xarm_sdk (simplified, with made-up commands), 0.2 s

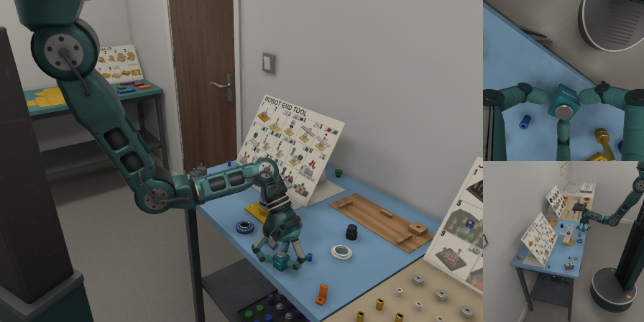R 342 -324 871, 0 0 -100, 32 95 0, 46, tips 0 -31 137, 27 16 136, -27 16 136. Base. Camera -353 -639 1529, 76 47 -44, 52 -85 -2
arm.set_servo_cartesian([342.0, -324.2, 870.9, 180.0, 0.1, 161.4])
arm.set_gripper_position(267)
arm.move_thumb(0.0, -31.4, 136.7)
arm.move_index(27.4, 15.8, 136.4)
arm.move_middle(-27.2, 15.7, 136.1)
base.move(0.0, 0.0, 0.0)

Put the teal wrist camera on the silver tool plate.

arm.set_servo_cartesian([342.8, -323.9, 870.2, 180.0, 0.1, 161.5])
arm.set_gripper_position(263)
arm.move_thumb(0.0, -31.5, 136.2)
arm.move_index(27.2, 16.0, 136.5)
arm.move_middle(-26.5, 15.4, 136.4)
